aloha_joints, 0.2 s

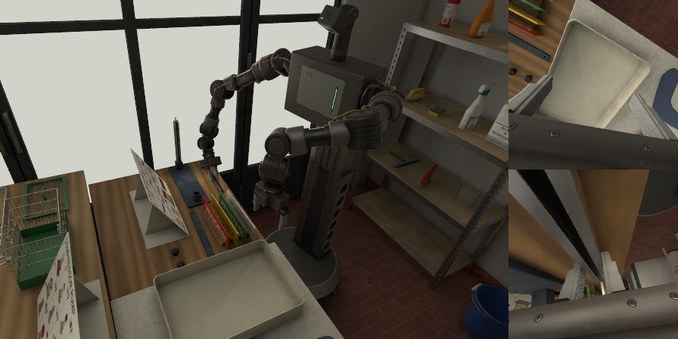R joints 33 55 -109 60 3 35 33, 332 -435 18, 17 62 -76, -96 27 0, 24. L joints 101 20 -115 80 -71 13 150, 597 208 381, 0 0 -100, 0 100 0, 110. Torso joints 914. Base. Camera 1231 735 1165, -58 -56 -59, -73 68 7
[1.756, 0.355, -2.007, 1.402, -1.232, 0.234, 2.619, 1.00, 0.580, 0.960, -1.895, 1.046, 0.055, 0.612, 0.581, 0.22, 0.914, 0.000, 0.000, 0.000]

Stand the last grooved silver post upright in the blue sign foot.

[1.756, 0.356, -2.007, 1.403, -1.232, 0.233, 2.620, 1.00, 0.582, 0.962, -1.895, 1.049, 0.054, 0.611, 0.580, 0.00, 0.914, 0.000, 0.000, 0.000]
